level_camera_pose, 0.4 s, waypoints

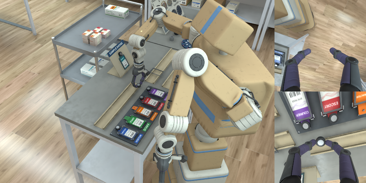R 5 1135 1354, 0 100 0, -71 0 -70, 24, tips 0 -19 146, 0 21 146. L 91 978 610, 0 100 0, -9 0 -100, 53, tips 0 35 146, 0 -35 147. Base. Camera 1204, 0 66 75, 100 0 0
R501784588500600500429500430024t500500500i500500500 L523745403500600500491500400053t500500500i500500500 B500500500

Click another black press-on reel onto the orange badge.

R496785560500600500445500417009t500509497i500485495 Li500499500
